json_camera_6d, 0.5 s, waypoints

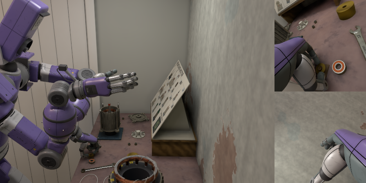R -48 -59 897, 79 -37 49, 58 19 -79, 96, tips 15 -12 123, 21 106 124, 4 106 125, -13 107 122. L -225 312 1289, 1 94 35, -79 22 -57, 12, tips 17 -27 106, 18 -64 108, 6 -44 75, -10 -40 67. Base. Camera 747, 0 -94 -35
{"right": {"position": [-0.048, -0.059, 0.897], "rotation": [-0.202, -0.908, -0.367, 0.583, 0.189, -0.790], "gripper": 0.096, "thumb": [0.015, -0.012, 0.123], "index": [0.021, 0.106, 0.124], "middle": [0.004, 0.106, 0.125], "ring": [-0.013, 0.107, 0.122]}, "left": {"position": [-0.225, 0.312, 1.289], "rotation": [0.615, 0.269, -0.741, -0.788, 0.222, -0.574], "gripper": 0.012, "thumb": [0.017, -0.027, 0.106], "index": [0.018, -0.064, 0.108], "middle": [0.006, -0.044, 0.075], "ring": [-0.010, -0.040, 0.067]}, "base": [0.000, 0.000, 0.000]}

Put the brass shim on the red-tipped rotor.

{"right": {"position": [-0.048, -0.059, 0.897], "rotation": [-0.205, -0.908, -0.365, 0.583, 0.186, -0.790], "gripper": 0.096, "thumb": [0.015, -0.012, 0.123], "index": [0.021, 0.106, 0.124], "middle": [0.004, 0.106, 0.125], "ring": [-0.013, 0.107, 0.122]}, "left": {"position": [-0.225, 0.312, 1.289], "rotation": [0.615, 0.269, -0.741, -0.788, 0.222, -0.574], "gripper": 0.008, "thumb": [0.017, -0.030, 0.105], "index": [0.018, -0.061, 0.106], "middle": [0.006, -0.044, 0.072], "ring": [-0.010, -0.040, 0.063]}, "base": [0.000, 0.000, 0.000]}
